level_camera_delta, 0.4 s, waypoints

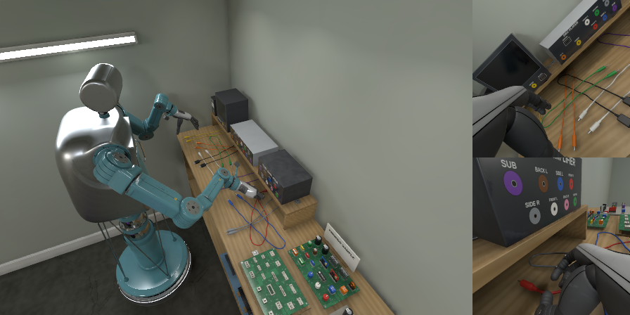R 81 906 849, 58 69 44, 60 1 -80, 11, tips 18 28 106, 18 66 108, 7 43 74. L -314 757 1217, 0 100 0, -92 0 -40, 96, tips 15 12 123, 21 -106 124, 4 -106 125. Base. Camera 1743, -2 62 78, 100 4 0

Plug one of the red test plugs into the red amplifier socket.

R535512522502500497499t500500500i500500500m500500500 L500500500 B500500500
